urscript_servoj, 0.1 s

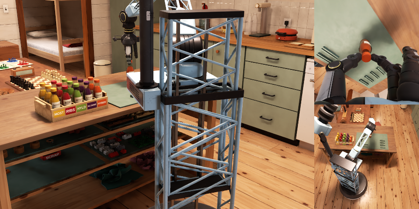R joints 14 50 32 81 -32 54 47, 862 59 985, 7 -3 -100, 93 -36 8, 22, tips 0 -25 175, 30 106 171, 0 21 177, -30 102 174. Torso joints 543. Base. Camera -1354 562 1464, 90 -28 -33, -30 -96 0
servoj([0.2495, 0.8696, 0.5537, 1.4090, -0.5644, 0.9490, 0.8192])
rq_move(218)
set_thumb([0.000, -0.025, 0.175])
set_index([0.030, 0.106, 0.171])
set_middle([0.000, 0.021, 0.177])
set_ring([-0.030, 0.102, 0.174])
set_torso([0.543])
set_base([0.000, 0.000, 0.0000])

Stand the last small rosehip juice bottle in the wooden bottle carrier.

servoj([0.2313, 0.8106, 0.5835, 1.4667, -0.5613, 0.9615, 0.8778])
rq_move(243)
set_thumb([0.000, -0.008, 0.169])
set_index([0.030, 0.102, 0.173])
set_middle([0.000, -0.005, 0.166])
set_ring([-0.030, 0.107, 0.170])
set_base([0.000, 0.000, -0.0002])
